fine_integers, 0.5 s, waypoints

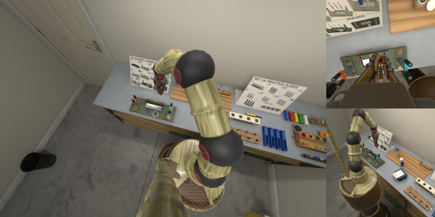R 503 385 206, 1 -1 -100, -9 -100 1, 10. Base. Camera 34 215 1017, 37 12 -92, 31 -95 0
50307,38468,20565,31251,-1450,99,1049,0,0,0

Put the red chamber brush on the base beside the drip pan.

46985,50581,15330,31419,459,75,699,1,-9,2
